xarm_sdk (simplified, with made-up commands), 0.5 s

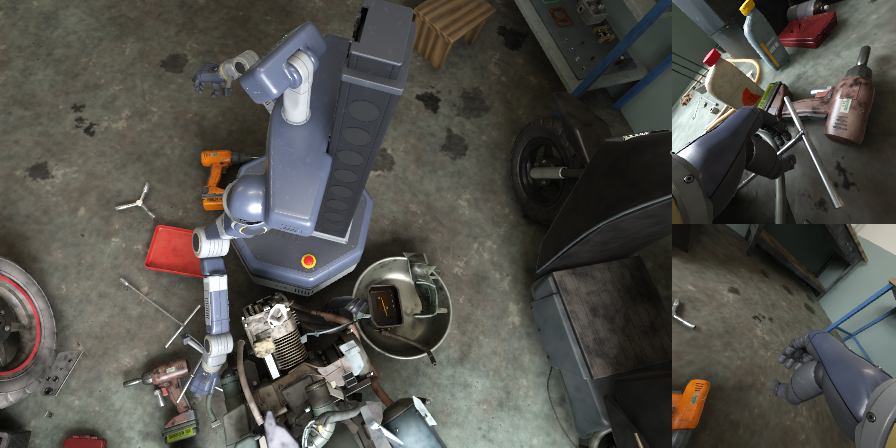R 421 -302 335, 20 0 -98, 98 0 20, 30, tips 15 25 125, 21 69 125, 4 69 126, -12 70 122, -27 72 109. L 160 611 81, 3 -1 -100, -20 -98 0, 21, tips 15 -29 124, 23 -66 125, 6 -65 125, -10 -40 66, -21 -39 59. Base. Camera -104 605 1641, -2 -38 -92, -97 -22 11
right.set_servo_cartesian([421.4, -302.4, 335.2, 168.7, 0.1, 90.2])
right.set_gripper_position(262)
right.move_thumb(15.2, 24.8, 124.7)
right.move_index(21.3, 69.4, 125.4)
right.move_middle(4.1, 69.3, 125.7)
right.move_ring(-12.4, 70.2, 122.0)
right.move_little(-27.1, 71.8, 108.9)
left.set_servo_cartesian([160.2, 611.2, 80.8, 180.0, -1.5, -11.8])
left.set_gripper_position(189)
left.move_thumb(15.0, -28.7, 124.2)
left.move_index(23.3, -65.5, 125.0)
left.move_middle(6.2, -64.7, 125.5)
left.move_ring(-9.8, -39.9, 66.5)
left.move_little(-21.4, -38.8, 59.4)
base.move(0.0, 0.0, 0.0)

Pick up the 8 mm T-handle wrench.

right.set_servo_cartesian([421.5, -302.3, 335.2, 168.7, 0.0, 90.2])
right.set_gripper_position(264)
right.move_thumb(15.2, 24.6, 124.7)
right.move_index(21.2, 69.5, 125.4)
left.set_servo_cartesian([160.3, 611.3, 80.8, 180.0, -1.5, -11.8])
left.set_gripper_position(59)
left.move_thumb(15.1, -35.7, 124.3)
left.move_index(23.4, -57.9, 125.1)
left.move_middle(6.3, -56.8, 125.0)
left.move_ring(-9.9, -39.9, 65.8)
left.move_little(-21.4, -38.9, 59.9)
base.move(0.0, 0.1, 0.0)
